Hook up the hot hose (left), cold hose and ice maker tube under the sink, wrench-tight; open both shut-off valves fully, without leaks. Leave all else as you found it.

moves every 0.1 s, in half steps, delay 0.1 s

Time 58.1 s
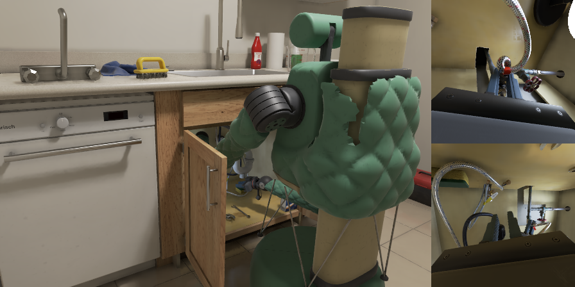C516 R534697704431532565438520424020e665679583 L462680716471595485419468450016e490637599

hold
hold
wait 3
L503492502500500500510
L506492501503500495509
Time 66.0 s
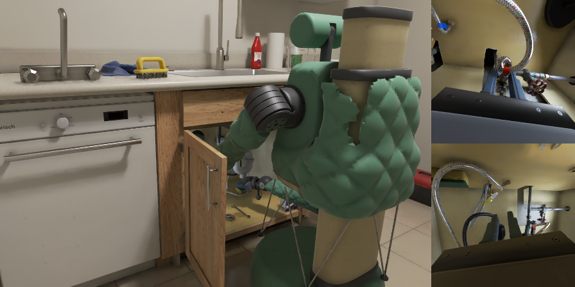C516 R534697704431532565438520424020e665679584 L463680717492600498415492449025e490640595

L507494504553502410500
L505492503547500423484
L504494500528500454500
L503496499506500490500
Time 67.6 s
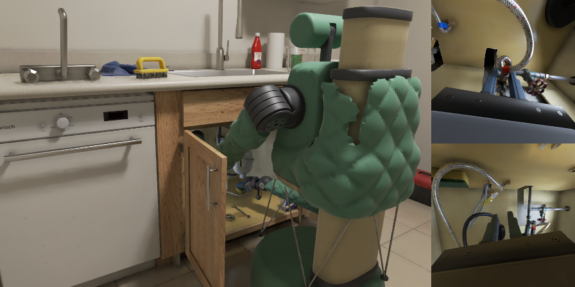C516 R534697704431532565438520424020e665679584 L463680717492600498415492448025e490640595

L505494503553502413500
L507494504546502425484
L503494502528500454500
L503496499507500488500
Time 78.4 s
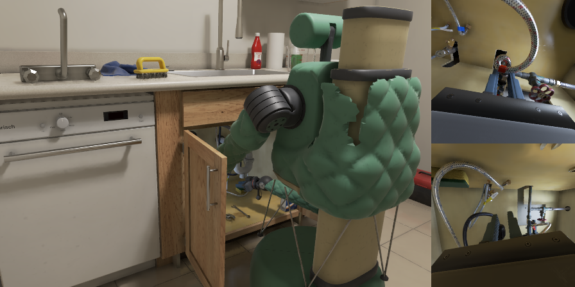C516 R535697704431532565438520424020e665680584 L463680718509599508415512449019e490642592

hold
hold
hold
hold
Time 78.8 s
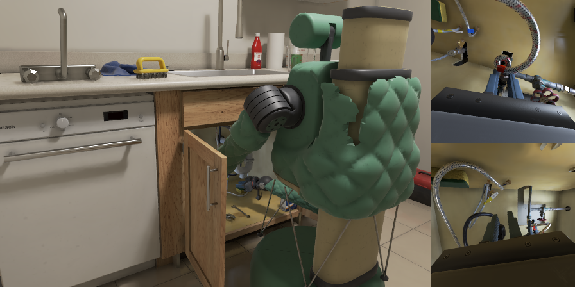C516 R535697704431532565438520424020e665680583 L464680718515598512416519450019e490643591

hold
hold
hold
hold
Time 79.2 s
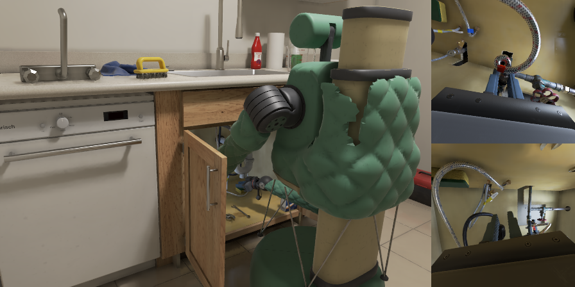C516 R535697704431532565438520424020e665680583 L464680718515598512415519450019e490643591

hold
hold
hold
hold
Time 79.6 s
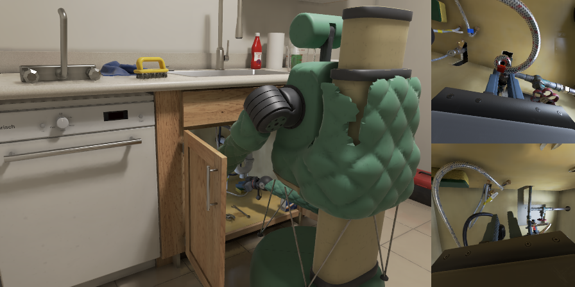C516 R535697704431532565438520424020e665680583 L464680718515598512415519450019e490643591

hold
hold
hold
hold
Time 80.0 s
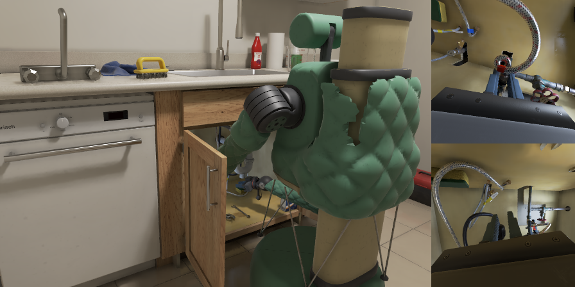C516 R535697704431532565438520424020e665680583 L464680718515598512415519450019e490643591

hold
hold
hold
hold
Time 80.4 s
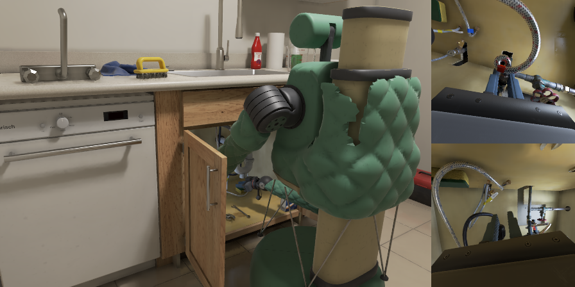C516 R535697704431532565438520424020e665680583 L464680718515598512415519450019e490643591

hold
hold
hold
hold
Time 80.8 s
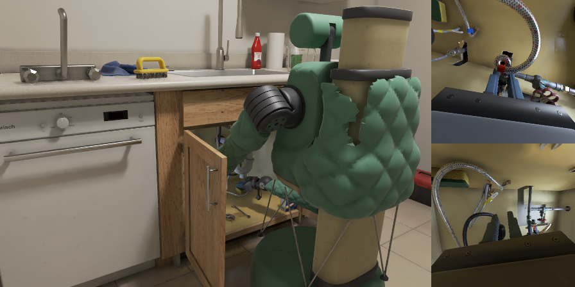C516 R535697704431532565438520424020e665680583 L464680718515598512415519450019e490643591

hold
hold
hold
hold
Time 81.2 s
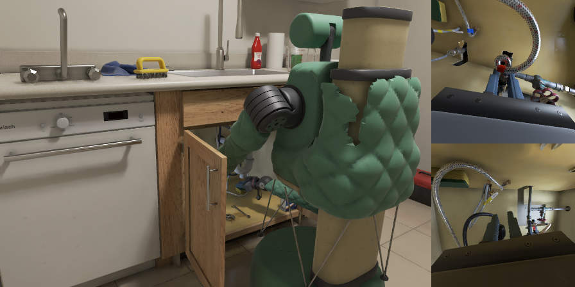C516 R535697704431532565438520424020e665680583 L464680718515598512415519450019e490643591

hold
hold
hold
hold
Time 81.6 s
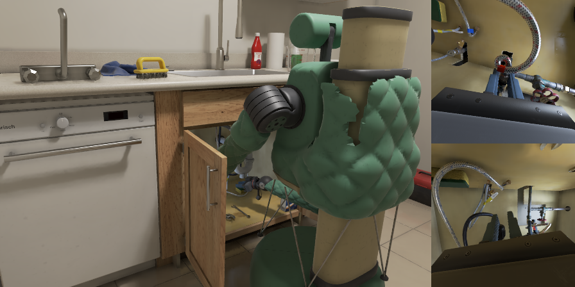C516 R535697704431532565438520424020e665680583 L464680718515598512415519450019e490643591

hold
hold
hold
hold
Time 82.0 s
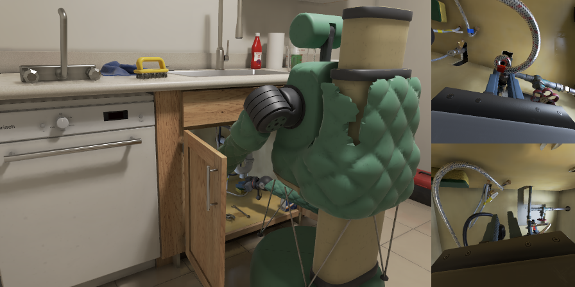C516 R535697704431532565438520424020e665680583 L464680718515598512415519450019e490643591

hold
hold
hold
hold
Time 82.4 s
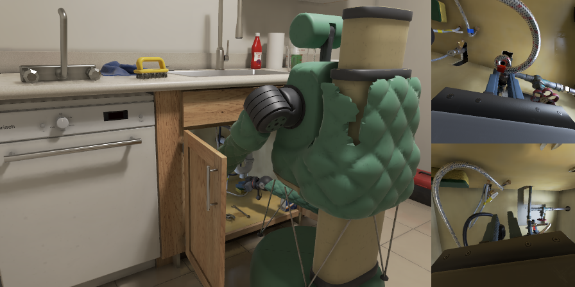C516 R535697704431532565438520424020e665680583 L464680718515598512415519450019e490643591

hold
hold
hold
hold
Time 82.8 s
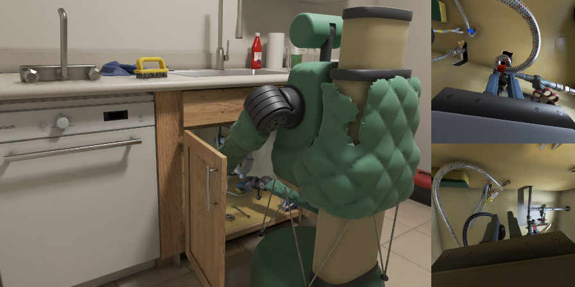C516 R535697704431532565438520424020e665680583 L464680718515598512415519450019e490643591

hold
hold
hold
hold
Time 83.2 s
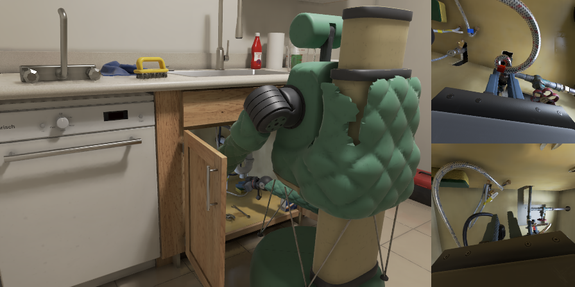C516 R535697704431532565438520424020e665680583 L464680718515598512415519450019e490643591

hold
hold
hold
hold
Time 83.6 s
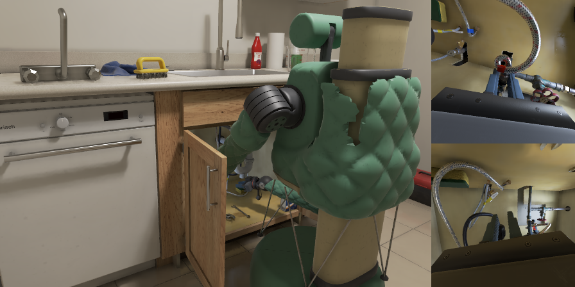C516 R535697704431532565438520424020e665680583 L464680718515598512415519450019e490643591

hold
hold
hold
hold
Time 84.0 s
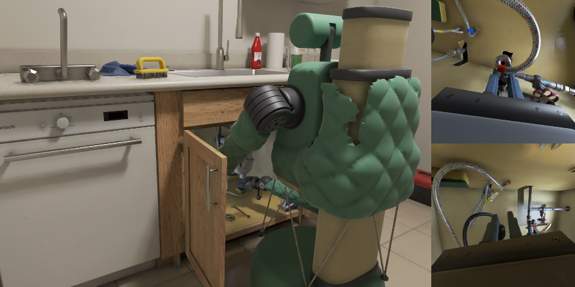C516 R535697704431532565438520424020e665680583 L464680718515598512415519450019e490643591

hold
hold
hold
hold
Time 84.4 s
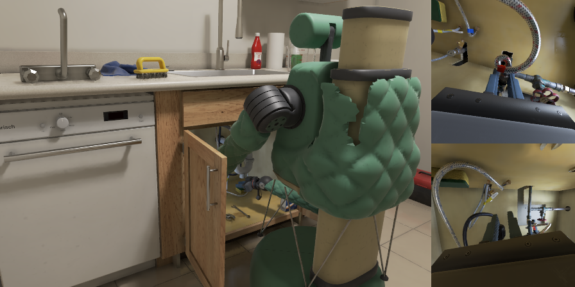C516 R535697704431532565438520424020e665680583 L464680718515598512415519450019e490643591

hold
hold
L499494497497498501510
L500494496497498501506
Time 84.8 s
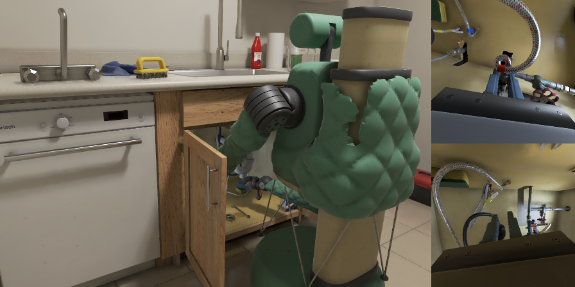C516 R535697704431532565438520424020e665680583 L464680718515598512415519450019e490643591

hold
L503496495500498500481
hold
hold
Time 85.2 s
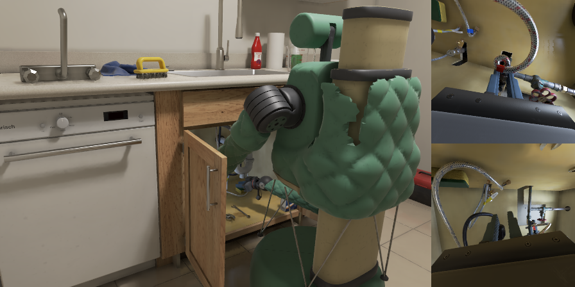C516 R534697704431532565438520424020e665680583 L463680717515598512416519450016e490644591

L504500498499500502500
hold
hold
hold
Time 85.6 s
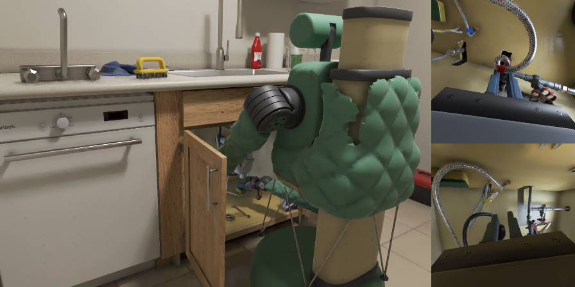C516 R534697704431532565438520424020e665680584 L463680717514598512415518450016e490644591

hold
hold
L502500497484498523500
L500500493468498548500
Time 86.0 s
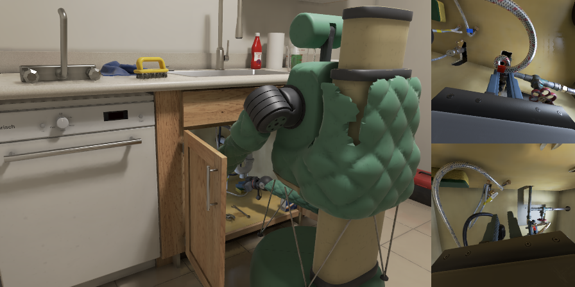C516 R535697704431532565438520424020e665680584 L463680717513599511415517450016e490644591

L500500493464498560500
L500498496466498556510
L502498497479498534509
L504498498494498506500
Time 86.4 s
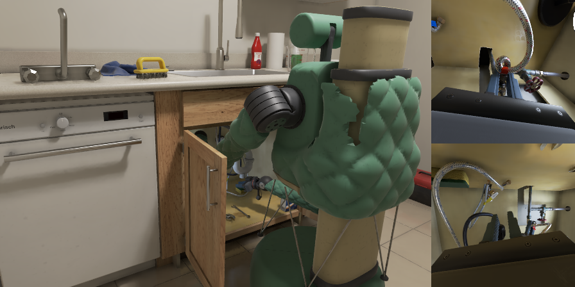C516 R535697704431532565438520424020e665680583 L463680716472595487419470450021e489637598

L503498499516500470500
L508496502535502439500
L508500502549502415500
L509496505556502408500
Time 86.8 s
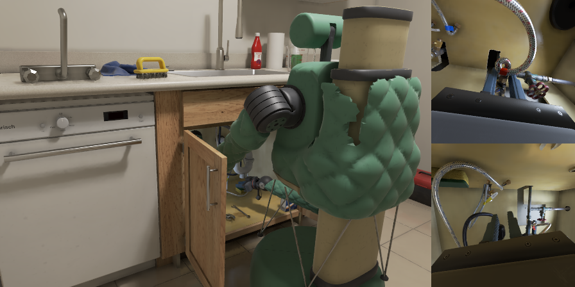C516 R534697704431532565438520424020e665680584 L464680717499600502414500449025e490640595

L507494504553502413500
L505492503546502425484
L503494502527500456500
L501496498507500488500
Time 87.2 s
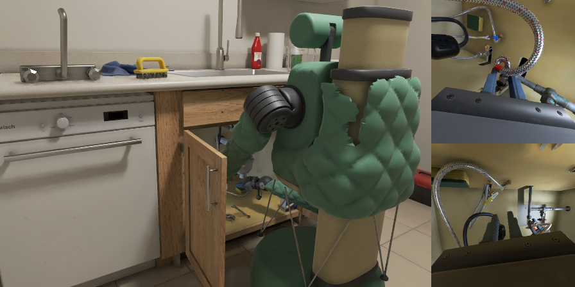C516 R535697704431532565438520424020e665680584 L465679718549581532430558459025e494648588

L501498498483500527500
L498500496465498558500
L496500495450498582500
L494500494446498591500
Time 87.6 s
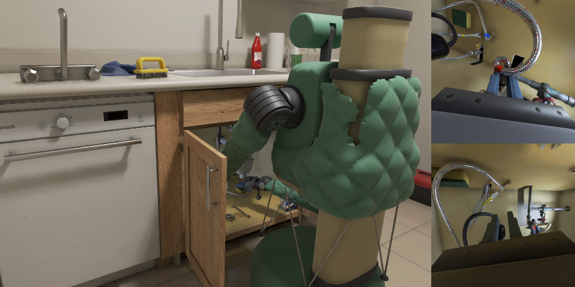C516 R535697704431532565438520424020e665680584 L464680717531593521420537453016e493647589

L494496494449496588500
L496494495456496576510
L499494497473498544509
L503494499494498510500
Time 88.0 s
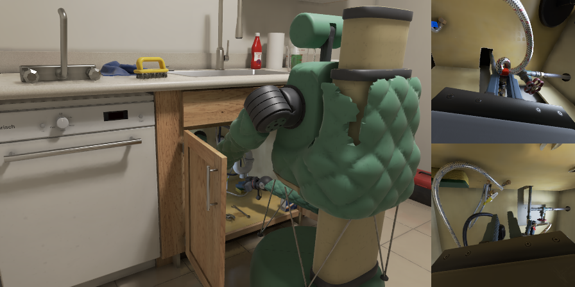C516 R534697704431532565438520424020e665680583 L462680716473595487419470450016e489638597

L506496501516500470500
L506498501535502439500
L506500501548502417500
L507496504556502408500
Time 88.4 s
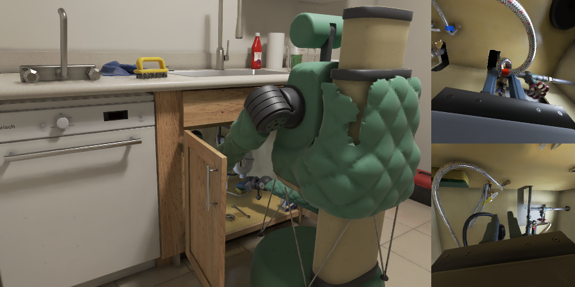C516 R535697704431532565438520424020e665680584 L464680717499600501414500449025e490640595

L507494504554502411500
L505494503546502425484
L503494502527500456500
L500494500507500488500
